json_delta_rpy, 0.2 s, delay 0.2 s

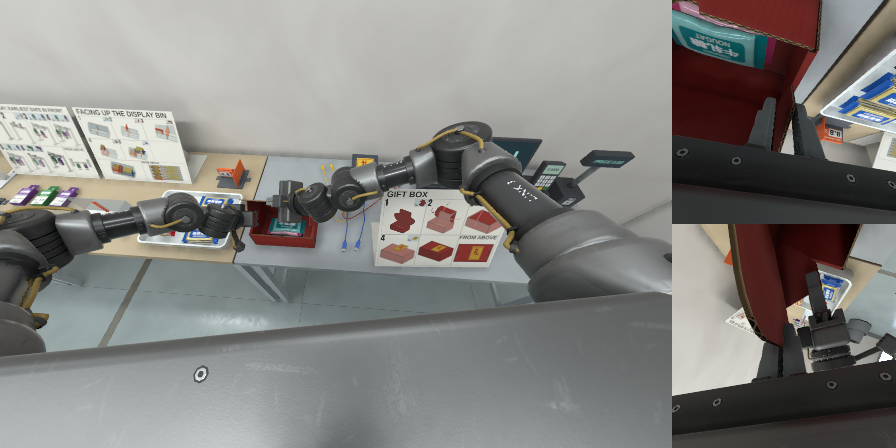R 541 150 257, 48 69 -53, -81 13 -57, 2. L 571 251 138, 57 -9 -81, 12 99 -3, 20. Base. Camera 118 -6 798, 52 -5 -86, -9 -100 0

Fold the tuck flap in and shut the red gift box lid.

{"right": {"grip": 0.00}, "left": {"position": {"x": -3.8, "y": 0.6, "z": 5.7}, "rotation": {"roll": 0.5, "pitch": 0.0, "yaw": -1.0}, "grip": 0.55}}
